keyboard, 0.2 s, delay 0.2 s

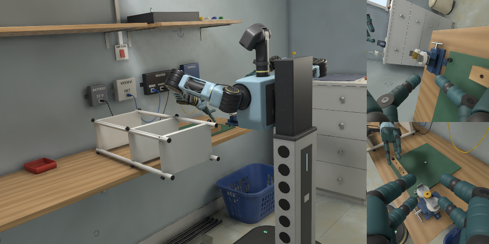R 372 286 2150, -87 46 -19, -17 9 98, 29, tips 18 -22 131, 19 23 131, -19 22 131, -19 -23 131. L 157 391 1969, 84 37 40, -17 87 -46, 112, tips 19 92 115, 19 -92 115, -19 -18 132, -19 18 131. Base. Camera 1346, -2 23 97, 100 8 0

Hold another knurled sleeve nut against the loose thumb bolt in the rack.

L> d7 f4 s2 i6 e8 j8
